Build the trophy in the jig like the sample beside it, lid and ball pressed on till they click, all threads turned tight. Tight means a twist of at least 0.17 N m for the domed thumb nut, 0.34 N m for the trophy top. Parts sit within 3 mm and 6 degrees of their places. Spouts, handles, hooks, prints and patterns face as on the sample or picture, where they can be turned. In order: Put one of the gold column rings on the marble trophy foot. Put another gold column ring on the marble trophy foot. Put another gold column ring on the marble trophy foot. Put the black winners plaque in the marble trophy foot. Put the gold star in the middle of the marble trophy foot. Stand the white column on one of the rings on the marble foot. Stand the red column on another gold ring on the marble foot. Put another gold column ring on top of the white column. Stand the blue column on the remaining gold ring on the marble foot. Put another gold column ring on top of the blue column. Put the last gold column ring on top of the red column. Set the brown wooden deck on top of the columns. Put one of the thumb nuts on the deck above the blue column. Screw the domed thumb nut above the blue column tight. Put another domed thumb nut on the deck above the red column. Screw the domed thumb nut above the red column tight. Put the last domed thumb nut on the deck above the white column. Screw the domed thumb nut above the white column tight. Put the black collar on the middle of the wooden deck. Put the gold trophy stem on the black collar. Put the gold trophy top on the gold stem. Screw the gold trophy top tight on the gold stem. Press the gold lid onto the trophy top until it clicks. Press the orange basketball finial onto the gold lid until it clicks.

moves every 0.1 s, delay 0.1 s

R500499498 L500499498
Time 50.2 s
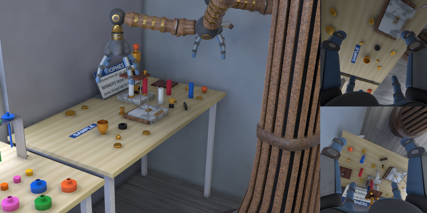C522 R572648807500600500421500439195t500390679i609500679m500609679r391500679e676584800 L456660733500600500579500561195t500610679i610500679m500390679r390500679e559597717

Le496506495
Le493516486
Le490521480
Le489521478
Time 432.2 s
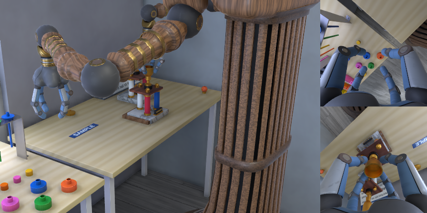C522 R491659760500600500402500518057t500462679i538500679m500539679r462500679e578582819 L407657612500600500563500578069t500545679i544500679m500456679r456500679e466596526

R502499500500453500500
R501499500500453500500t500499500r499500500e497491500
R501500500500453500500
R501500500500453500500
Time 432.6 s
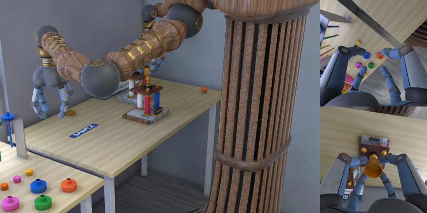C522 R491659760500600500414500449058t500461679i538500679m500539679r461500679e577578819 L407657612500600500563500578069t500545679i544500679m500456679r456500679e466596526

R502500501500452500500e498492500
R502499501501452500500
R502499500501453500500
R501499499500453500500e498495500
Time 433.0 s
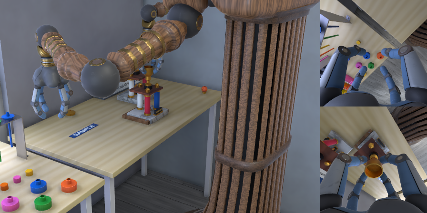C522 R491659760500600501470500405058t500461679i538500679m500539679r461500679e576575819 L407657612500600500563500578069t500545679i544500679m500456679r456500679e466596526

R501499500500453500500
R502499501500453500500e498492500
R502500500500452500500
R501499500500452500500
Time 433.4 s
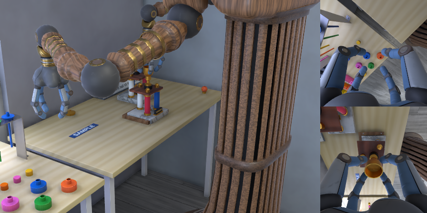C522 R491660760500600500541500409058t500461679i538500679m500539679r461500679e576572819 L407657612500600500563500578069t500545679i544500679m500456679r456500679e466597526

R501499500500453500500e498496500
R502500500500453500500
R502499500500453500500e499495500
R501499500500453500500
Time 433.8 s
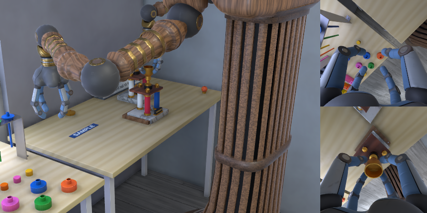C522 R491660760500600500591500458058t500461679i538500679m500539679r461500679e576570819 L407657612500600500563500578069t500545679i544500679m500456679r456500679e466596526

R501499500500452500500e497494499
R501500500500454500500
R502499500500458501500
R502499500499466501500e499497499
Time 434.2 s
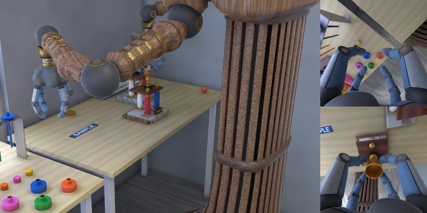C522 R491659760500600501597500526058t500461679i538500679m500539679r461500679e575569819 L407657612500600500563500578069t500545679i544500679m500456679r456500679e466596526

R502499501500482500500
R502500501500495500500
R501500500
hold
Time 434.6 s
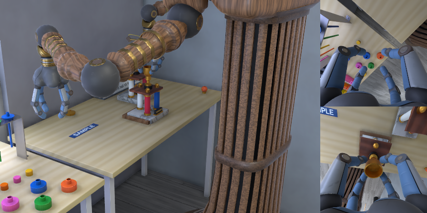C522 R491659761500600500591500541058t500461679i538500679m500539679r461500679e575568819 L407657612500600500563500578069t500545679i544500679m500456679r456500679e466596526

Rt500505500i497500500m500497500r504500500
R502499500500501500500t500506500i495500500m500496500r505500500
R502499500500502500500t500506500m500496500r505500500
R502500500500503500500i496500500m500496500r505500500
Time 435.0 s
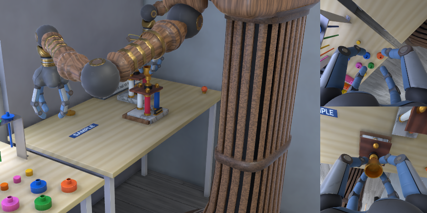C522 R491659760500600500592500540051t500466680i535500679m500536679r465500679e575567819 L407657612500600500563500578069t500545679i544500679m500456679r456500679e466596526

Rt500505498i495500498m500495498r506500498
R502500500500502500500t500510495i487500494m499488494r513499494
R502500500500507500500t500513493i482500491m499483492r518499491
R502499500500519500500
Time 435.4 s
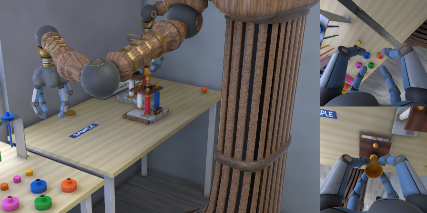C522 R491660760500600500594500534047t500467679i534500678m501534678r467501678e575568819 L407657612500600500563500578069t500545679i544500679m500456679r456500679e466596526

R502499500500531500500t500514494i481501491m499482492r518499491
R502499500500540500500e499502500
R502499500500545500500m498482492r518498491
R501499500500546500500
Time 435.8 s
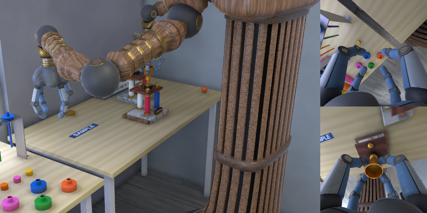C522 R491660760500600500598500479047t500467678i534499678m502534678r467502678e576569819 L407657612500600500563500578069t500545679i544500679m500456679r456500679e466596526

R501498500500546501500i480502491m497482492e500505500
R501498500500547501500i480503491r518496492
R501499500500547500500m495482492e499504501
R501499500500547500500
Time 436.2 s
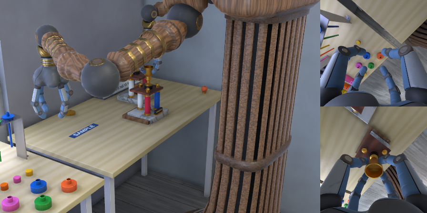C522 R491660760499600500568501427047t500467678i534498678m503534678r468503678e576571819 L407657612500600500563500578069t500545679i544500679m500456679r456500679e466596526

R501498500500548500500i480505491r517494492e499504500
R501498500499546501500
R501499500499535501500i479508491m490482492r516491493
R502499500500488500500i479510490m488482492r515490493e497498499
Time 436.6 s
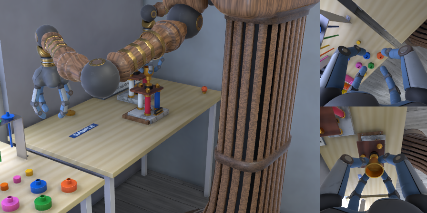C522 R491660761500600500505500400046t500467679i535495678m507533678r469505678e577574819 L407657612500600500563500578069t500545679i544500679m500456679r456500679e466596526

hold
hold
Rm496482492r518495491
hold
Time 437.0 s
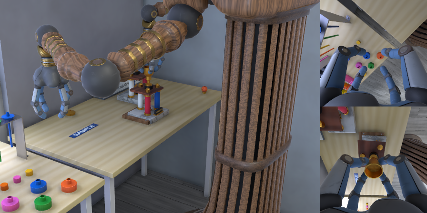C522 R492660761500600500526500404047t500467679i533501678m500534678r467499678e576573819 L407657612500600500563500578069t500545679i544500679m500456679r456500679e466596526

R499499499500503500500
R498499499500508500500
R498499499499512500500
R498499499499512501500
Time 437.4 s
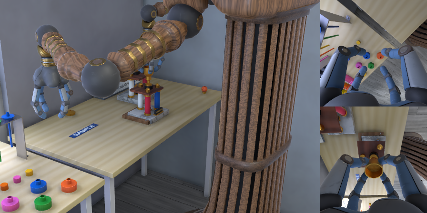C522 R491660761501600500517500402047t500467679i534499678m502534678r468501678e576573819 L407657612500600500563500578069t500545679i544500679m500456679r456500679e466596526

R499499499500509501500
Rm490482492r516492493
R499498499500503500500
Rt501514494i479510491m489482492r515490493
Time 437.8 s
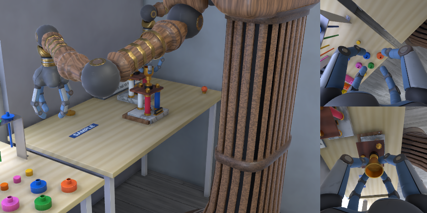C522 R491660761501600500511500401047t500467679i535497678m504534678r468502678e576574819 L407657612500600500563500578069t500545679i544500679m500456679r456500679e466596526

hold
R501499500500500500500
Rt501514494i479511490m487482492r515489493
hold
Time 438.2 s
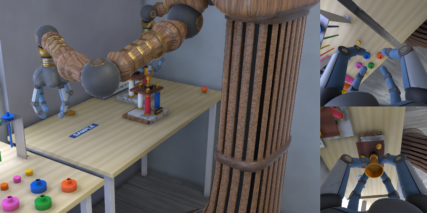C522 R491660761501600500513500401047t500467679i534498678m504534678r468502678e575573819 L407657612500600500563500578069t500545679i544500679m500456679r456500679e466596526

Rt501514493i478511489
Rt501510495i484507493m493487494r512495495
Rt500503499i495502499m498496499r503498499
Rt500499500i501500500m500501500r499500500
Rt500499500i501500500m499501500r499499500
Rt500498500i501501500m499502500r498499500
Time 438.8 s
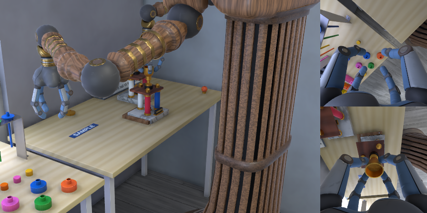C522 R491659761501600500512500401050t500466679i537497679m505535678r467503678e575573819 L407657612500600500563500578069t500545679i544500679m500456679r456500679e466596526

Rt500498500i501501500m499502500r497499500
R502500500t500498500i502502499m499502500r497500500
hold
Rm500499500
